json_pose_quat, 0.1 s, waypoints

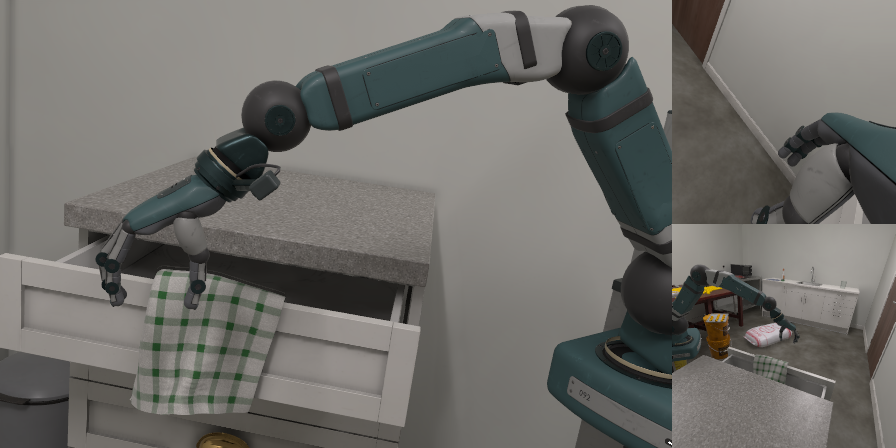R 650 -263 921, 2 4 -100, 88 -48 0, 62, tips 15 8 124, 21 86 126, 4 86 125. Camera 922 394 1200, -59 -77 -25, -80 58 12
{"arm": {"position": [0.650, -0.263, 0.921], "rotation": [0.011, -0.861, -0.508, -0.019], "gripper": 0.062, "thumb": [0.015, 0.008, 0.124], "index": [0.021, 0.086, 0.126], "middle": [0.004, 0.086, 0.125]}}

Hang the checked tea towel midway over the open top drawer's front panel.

{"arm": {"position": [0.655, -0.259, 0.931], "rotation": [0.010, -0.858, -0.514, -0.017], "gripper": 0.063, "thumb": [0.015, 0.009, 0.124], "index": [0.022, 0.086, 0.126]}}
